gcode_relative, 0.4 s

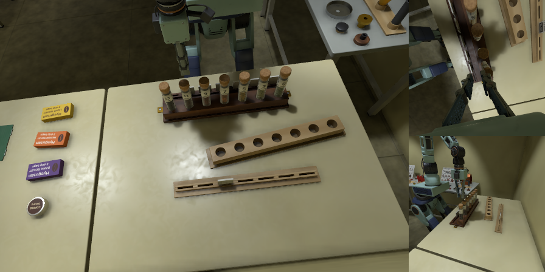R 371 -130 209, 0 0 -100, 100 -1 0, 23. Base. Camera 868 -79 728, -44 -3 -90, 10 99 -8

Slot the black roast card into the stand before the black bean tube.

G91 G1 X89.1 Y21.7 Z1.2
